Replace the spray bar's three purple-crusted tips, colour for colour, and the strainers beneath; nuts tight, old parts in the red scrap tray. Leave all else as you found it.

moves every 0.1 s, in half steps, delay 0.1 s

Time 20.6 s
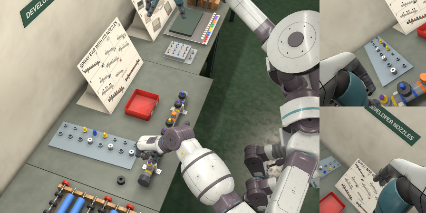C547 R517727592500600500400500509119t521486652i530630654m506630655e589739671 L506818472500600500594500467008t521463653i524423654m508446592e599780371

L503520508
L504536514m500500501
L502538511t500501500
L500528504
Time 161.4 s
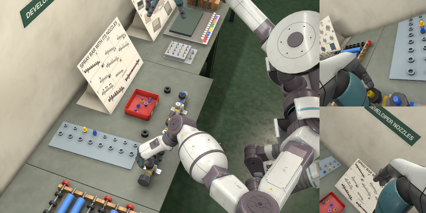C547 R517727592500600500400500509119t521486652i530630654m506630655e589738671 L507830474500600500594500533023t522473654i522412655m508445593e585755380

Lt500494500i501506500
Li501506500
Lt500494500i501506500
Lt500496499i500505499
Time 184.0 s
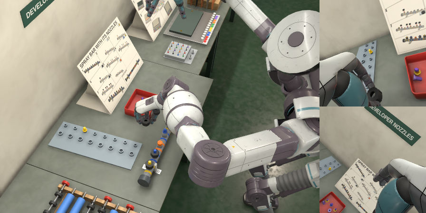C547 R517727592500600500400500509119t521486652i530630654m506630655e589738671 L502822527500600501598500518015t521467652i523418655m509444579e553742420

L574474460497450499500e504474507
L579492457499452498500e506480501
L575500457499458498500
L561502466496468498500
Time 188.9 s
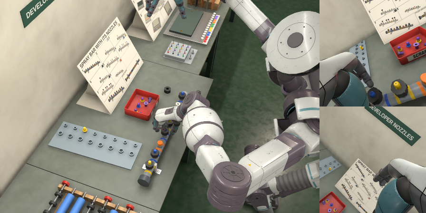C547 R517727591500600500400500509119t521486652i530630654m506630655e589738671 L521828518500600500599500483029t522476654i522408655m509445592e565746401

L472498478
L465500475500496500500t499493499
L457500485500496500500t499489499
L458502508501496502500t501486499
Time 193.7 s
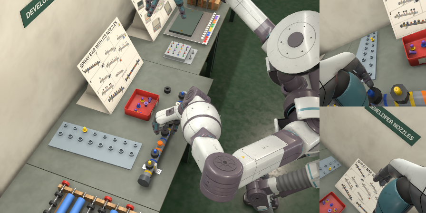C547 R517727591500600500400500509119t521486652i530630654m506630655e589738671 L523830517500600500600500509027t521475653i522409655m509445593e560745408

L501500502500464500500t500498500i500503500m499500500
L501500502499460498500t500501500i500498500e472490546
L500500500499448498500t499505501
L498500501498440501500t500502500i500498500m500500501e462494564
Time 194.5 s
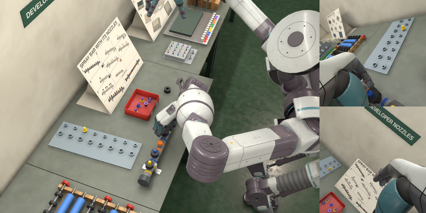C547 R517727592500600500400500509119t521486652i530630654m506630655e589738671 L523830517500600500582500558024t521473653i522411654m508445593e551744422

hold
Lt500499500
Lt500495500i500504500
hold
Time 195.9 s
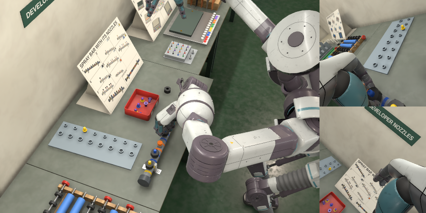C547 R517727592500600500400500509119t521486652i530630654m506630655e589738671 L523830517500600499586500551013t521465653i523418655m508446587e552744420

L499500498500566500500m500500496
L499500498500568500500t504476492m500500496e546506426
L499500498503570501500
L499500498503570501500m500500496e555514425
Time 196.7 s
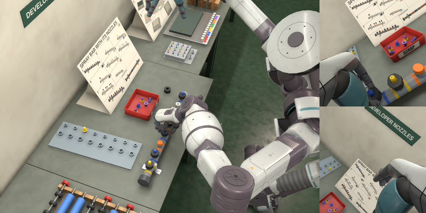C547 R517727591500600500400500509119t521486652i530630654m506630655e589738671 L523830517500600498589499454013t522465653i523418655m508445579e570748395

L500500500502568499500e532498468
L499500498502566499500
L499500498502562499500
L499500498502558499500
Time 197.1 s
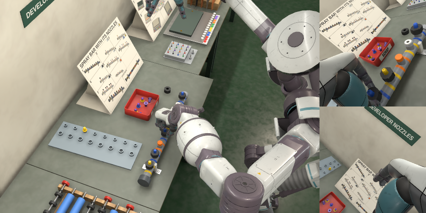C547 R517727592500600500400500509119t521486652i530630654m506630655e589738671 L523830517499600499557499418014t521465653i523418655m508444578e574748390

L499500498502558499500e497540492
L499500498501558497500e489566493
L499500498501552497500t502484496i503516496
L500500500501532497500t500496499i500504499
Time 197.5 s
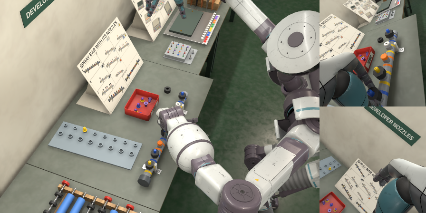C547 R517727592500600500400500509119t521486652i530630654m506630655e589738671 L523830517499600500519500402014t522465653i523417655m508444578e573758390

Lt499501500i500500499
Li500500499
Lt499501500i500501500
Lt499501500i500500501
Lt500504500i500498500
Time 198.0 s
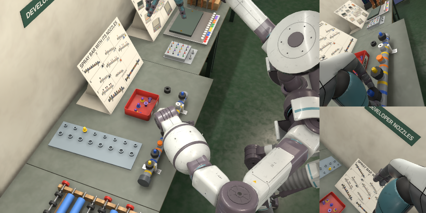C547 R517727592500600500400500509119t521486652i530630654m506630655e589738671 L523830517500600500514500401017t522467653i522415655m508444578e572758390

Lt499508500i499494500m500501505
Lt499506500m500502509
Lt500503500i500497500m500502509
Li500501500m500500508
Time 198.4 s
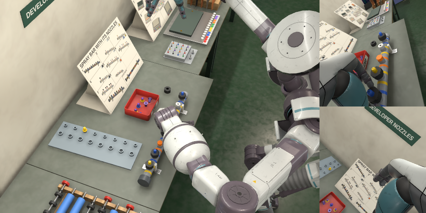C547 R517727592500600500400500509119t521486652i530630654m506630655e589738671 L523830517500600500514500401025t521474653i522409655m508446586e572758390

Li500501500m500500506
Lm500500503
Lm500500502
hold
L500500500500496500500i500501500
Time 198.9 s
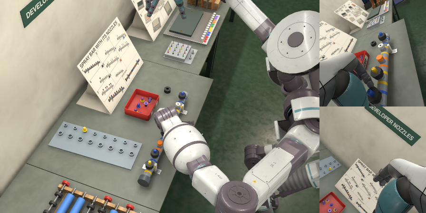C547 R517727592500600500400500509119t521486652i530630654m506630655e589738671 L523830517500600500514500401025t521474653i522410655m509446592e572758390

L500500500500484500500
L500500500500472500500
L500498500501468502500
L500498500501468502500
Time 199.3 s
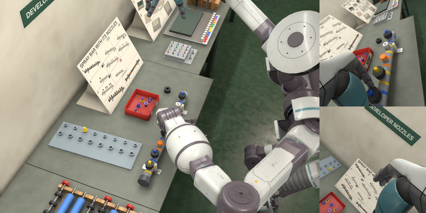C547 R517727592500600500400500509119t521486652i530630654m506630655e589738671 L523830517500600500531500405025t521474653i522410655m509446592e574757389

L502500499500468500500
L500500500500464500500
L500500500500452500500
L503500501500440500500
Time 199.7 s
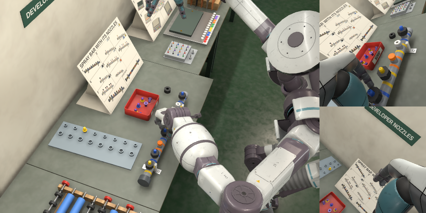C547 R517727592500600500400500509119t521486652i530630654m506630655e589738671 L523830517501600500557499418025t521474653i522411655m509446592e575755388

L501500502501434502500
L501500502499428503500
L500500500498424501500
L499500503498416501500e444492554
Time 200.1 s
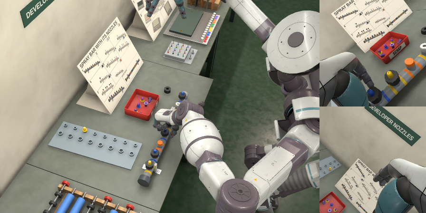C547 R517727591500600500400500509119t521486652i530630654m506630655e589738671 L523830517501600500590500457025t521474653i522411655m509446592e570756392

L499502503500408500500
L501502502498404501500e426484592
L501502502497404499500
L501498502496430500500e445488577
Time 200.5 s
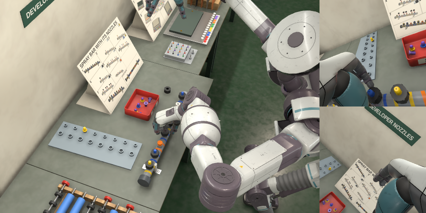C547 R517727592500600500400500509119t521486652i530630654m506630655e589738671 L523830517500600502597499525025t521474653i522411655m509446592e557755408

L501500502494468499500t500499500
hold
hold
hold
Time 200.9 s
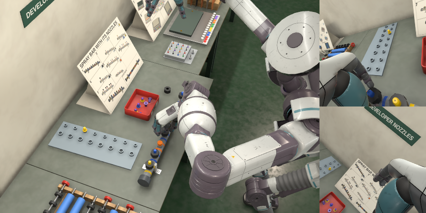C547 R517727591500600500400500509119t521486652i530630654m506630655e589739671 L523830517500600500592500538024t521473653i522411655m509446592e553754414

hold
Li500502500
L500500500t500497500i501505500
Lt500496500i501506500
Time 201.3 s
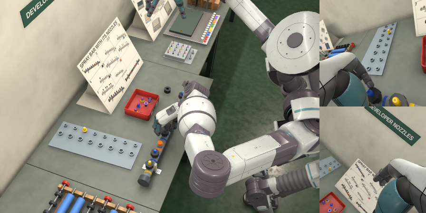C547 R517727592500600500400500509119t521486652i530630654m506630655e589739671 L523830517500600500593500538023t521472653i522412655m509446592e553753414

Lt500496500i501506500
Lt500496500i500506500
Lt500497500i500501499
Lt500499500i500504499
Lt501490498i502513497m500500498
Lt501482495i503522494m500501496
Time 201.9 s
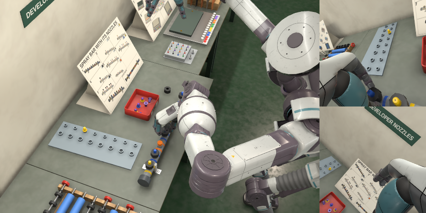C547 R517727592500600500400500509119t521486652i530630654m506630655e589739671 L523830517500600500593500538017t522468653i523416655m509446592e553753414

Lt502479494i504524493
Lt501477493i504525492m500500496
L501500502500522500500m500500496
L501500502500550500500m500500496e535502450
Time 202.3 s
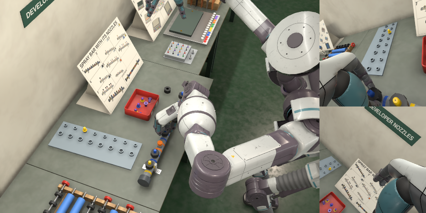C547 R517727592500600500400500509119t521486652i530630654m506630655e589739671 L523830517500600500593500537013t522466653i523419655m509446587e554754413

L502498499500568500500i504525492m500500496
L502498499501572502500e556506427
L500500500503574501500m500500496
L501498502502574499500
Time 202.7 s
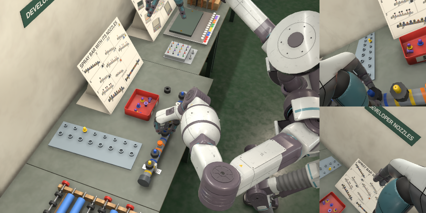C547 R517727591500600500400500509119t521486652i530630654m506630655e589738671 L523830517500600499599500490013t525466653i523418655m509446583e564755399

Re500500500 L501498502502574499500e552510444
L502500503503574501500t494478493m500499498
L503500501502574499500
Re500500500 L500500493502572499500e529492475
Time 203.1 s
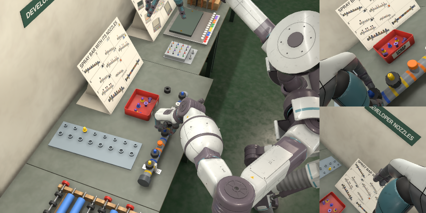C547 R517727592500600500400500509119t521486652i530630654m506630655e589738671 L523830518499600498580500440011t528464652i523420655m509446579e572757391

L496500490503568498500t495480494m500499499e520482487
Re501500502 L492500491502564499500e508490495
L493500493502554499500t494489497i502515496e502502499
L494498494502530499500t495499500i501504499m500501501e498510501
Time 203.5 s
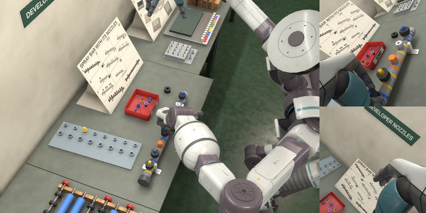C547 R517727592500600500400500509119t521486652i530630654m506630655e589738671 L523830518499600500543500410010t535462652i523419655m509445578e574754389

L495498496501510497500t495501500i500501500e498504501
Lt494501500
L499502498499502498500t496500499i500501499
hold
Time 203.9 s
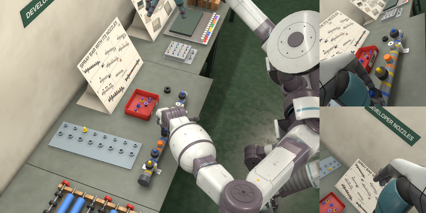C547 R517727591500600500400500509119t521486652i530630654m506630655e589738671 L523830517500600500536501407014t531466652i522416656m509446579e574755389

Lt499503500i500499499
L501500497t495508501i499494500m500500505
Lt491509501i499493500m500500507
Lt493506501i500496500m500500510
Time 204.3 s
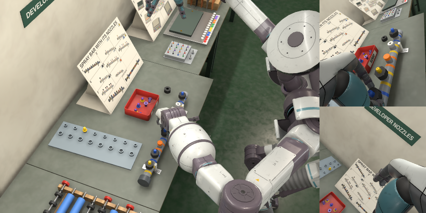C547 R517727592500600500400500509119t521486652i530630654m506630655e589738671 L523830517500600500535500406021t528471653i522412655m509446582e574755389

Lt496501500i500499500m500500508
Li500501500m500500506
Lt499499500
hold
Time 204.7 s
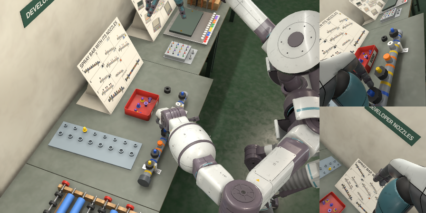C547 R517727592500600500400500509119t521486652i530630654m506630655e589738671 L523830517500600500535500406025t522474653i522410655m509446592e574755389

hold
L500500500500486500500i500501500
L500500500500474500500
L501500502500468500500
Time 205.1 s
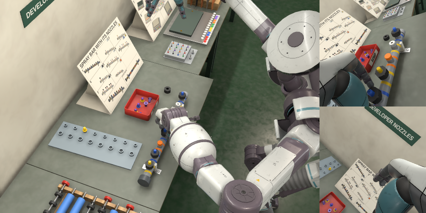C547 R517727592500600500400500509119t521486652i530630654m506630655e589738671 L523830517500600500544500410025t522474653i522411655m509446592e575754389

L500498500500468500500
L501498502500468500500e500492500
L500500500500464500500
L501502502500450500500e488530503
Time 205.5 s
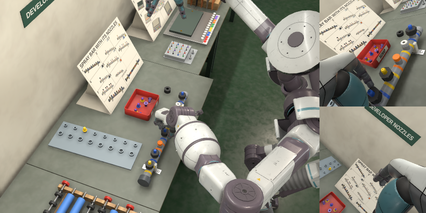C547 R517727592500600500400500509119t521486652i530630654m506630655e589738671 L523830517501600500565499424025t522474653i522411655m509446592e574753389

L500502500500434500500e480554510
L500502500500422500500
L501498502499414503500
L502500503498426501500e447498555
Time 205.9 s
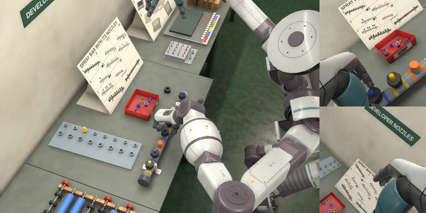C547 R517727591500600500400500509119t521486652i530630654m506630655e589738671 L523830517501600501595499469025t522474653i522411655m509446592e568761394

L499498503498460501500
hold
hold
L502500499498500501500t500499500i500501500
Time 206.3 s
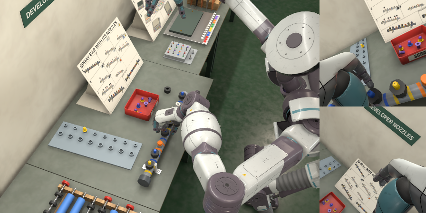C547 R517727591500600500400500509119t521486652i530630654m506630655e589739671 L523830517500600501599500487025t522474653i522411655m509446592e564760398

L501502502t500495499i501506499m500500499
Lt500499500i500501500m500500501
Li500499500
Li500499501
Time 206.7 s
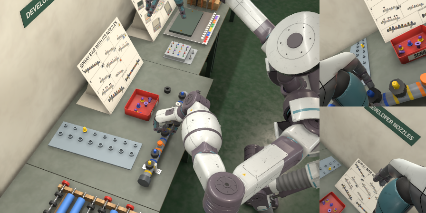C547 R517727592500600500400500509119t521486652i530630654m506630655e589739671 L523830517500600500599500487022t522472653i522413655m509446593e564760399

Lt499497500i500504500
Lt499496500
Lt500495500i501506500
Lt500496500i500501500
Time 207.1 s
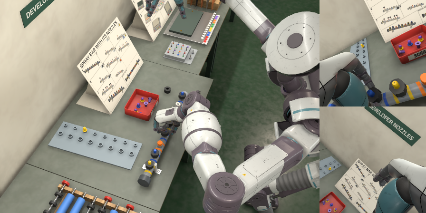C547 R517727592500600500400500509119t521486652i530630654m506630655e589739671 L523830517500600500599500487017t521469653i523416655m509446593e564760399

Lt500501500
Lt501493499i501509498m500500498
Lt502485496i503517495m500501496
L500500500500504500500t502483496i503519495
L501500502500528500500t501481495i503520494m500500496
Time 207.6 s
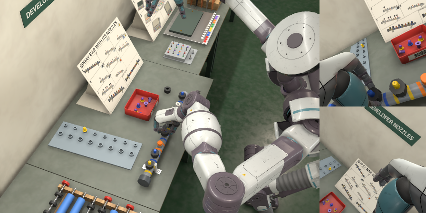C547 R517727592500600500400500509119t521486652i530630654m506630655e589739671 L523830517500600500599500486014t523467653i523418654m509447590e564760398

L501500502500556500500t500479494i503521494m500500496e538504462
L501500502500570500500t499477493i504524492m500500496
L500500500500574500500t496477493m500500496e541502460
L500500496502572499500i504525492m500500496
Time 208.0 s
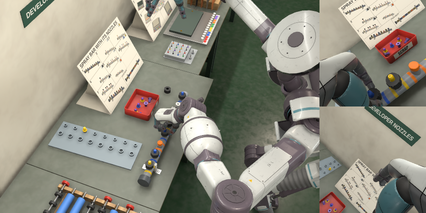C547 R517727592500600500400500509119t521486652i530630654m506630655e589738671 L523830518500600499583499444012t527465653i523420654m509447585e571761391

L496500493502568499500t498481494i503519494
L496500493502548499500t497492498i501508498m500500501e514496489
Lt497500500i501500500m500500503
Lt496501500i501500500
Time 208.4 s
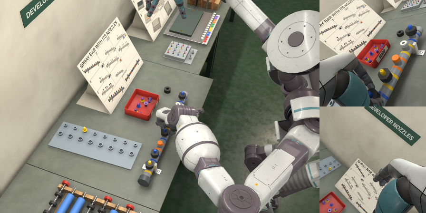C547 R517727592500600500400500509119t521486652i530630654m506630655e589738671 L523830518500600499559500419013t530465653i523418654m509447584e574760388

Lt496501500i500501500m500500501
Lt497501500i499501500
L496500498t498502500i499499499
Lt498505500i499496499m500500502
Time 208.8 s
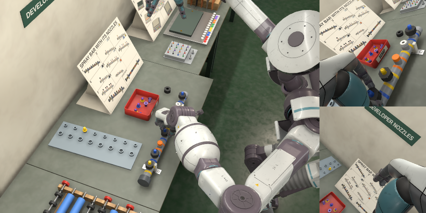C547 R517727592500600500400500509119t521486652i530630654m506630655e589738671 L523830517500600500559500419017t527468653i523416655m509447585e574760388

Lt496506500i499495499m500500504
Lt496504500i499495500m500499505
Li500498501m500499505
Lt498500500
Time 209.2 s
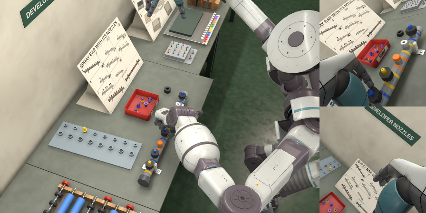C547 R517727592500600500400500509119t521486652i530630654m506630655e589738671 L523830517500600500559500420025t523474653i522410654m509446591e574760388

hold
hold
L500474500
L496448500500498500500t500499500i500502500m499500501
L473434503501492502500t499495500i500505500
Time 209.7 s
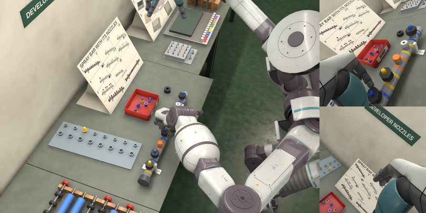C547 R517727591500600500400500509119t521486652i530630654m506630655e589738671 L522826517500600500560500420025t522473653i522410655m509446592e575758388

Re500502500 L447440505500486500500t499492500i500505500e484468520
L417460507500484500500t500491500i501505500e471474533
L399484509500484500500t500497500i500505500e462486541
L392498512500484500500t500497500i500505500e457496544
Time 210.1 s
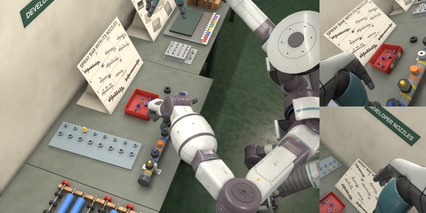C547 R517727592500600500400500509119t521486652i530630654m506630655e589738671 L509816519500600500567500426014t521465653i523416655m508446593e569754394

L392500512500482500500i500504499e456498547
L393500511501482502500t501490498i502511497m500500497e459496547
L392500509499482503500t500499500i500501500m501500500e460496549
L390500510499482503500t500496499i500504499m500500499e459498552
